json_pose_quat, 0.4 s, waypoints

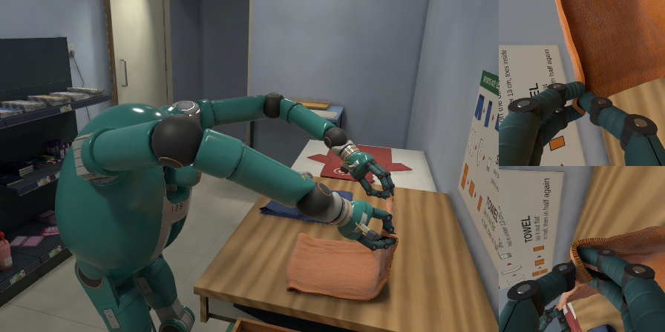R 718 -113 1030, 70 52 -49, -40 -28 -87, 0, tips 0 -5 146, 12 5 147, -12 5 146. L 719 138 1033, 71 -51 -49, -39 29 -87, 0, tips 0 6 146, 12 -5 147, -12 -3 145. Base. Camera 638 -996 1476, -26 91 -33, 96 29 3
{"right": {"position": [0.718, -0.113, 1.030], "rotation": [0.452, -0.769, 0.393, -0.223], "gripper": 0.000, "thumb": [0.000, -0.005, 0.146], "index": [0.012, 0.005, 0.147], "middle": [-0.012, 0.005, 0.146]}, "left": {"position": [0.719, 0.138, 1.033], "rotation": [0.231, -0.391, 0.770, -0.449], "gripper": 0.000, "thumb": [0.000, 0.006, 0.146], "index": [0.012, -0.005, 0.147], "middle": [-0.012, -0.003, 0.145]}, "base": [0.000, 0.000, 0.000]}

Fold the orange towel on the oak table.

{"right": {"position": [0.722, -0.114, 1.027], "rotation": [0.447, -0.771, 0.394, -0.222], "thumb": [0.000, 0.022, 0.129], "index": [0.012, -0.017, 0.135], "middle": [-0.012, -0.014, 0.136]}, "left": {"position": [0.722, 0.138, 1.030], "rotation": [0.232, -0.391, 0.770, -0.448], "thumb": [0.000, -0.022, 0.129], "index": [0.012, 0.016, 0.135], "middle": [-0.012, 0.013, 0.137]}}
